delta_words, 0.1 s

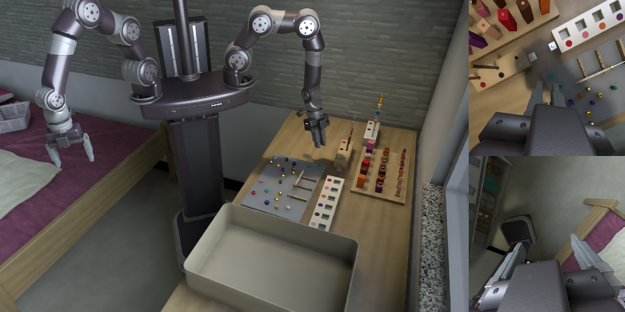R -556 651 901, 0 100 0, -97 0 -26, 94. L 329 833 1203, 20 94 -27, -88 6 -47, 19. Base. Camera 951, -3 59 81, 100 4 0

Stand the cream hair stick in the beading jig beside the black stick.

R right 0 tipaway 0 L left 19 down 3 near 19 tipaway 6 cw 7 tipleft 3 B500500500
